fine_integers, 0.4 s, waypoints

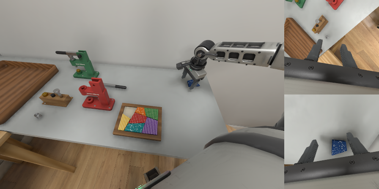R 417 -471 57, 15 -10 -98, 98 -10 16, 74. L 424 190 332, 37 -3 -93, -93 7 -37, 46. Base. Head -26 49. Camera 110 -34 478, 59 -29 -75, -44 -90 0
41738,-47118,5729,22113,19768,621,7436,42412,18968,33167,-19444,20865,-4040,4635,0,0,0,-4509,8489

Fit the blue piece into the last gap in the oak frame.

43292,-53175,3831,24575,19439,39,7436,42404,18980,33177,-19446,20869,-4033,4635,2,2,0,-4506,8489
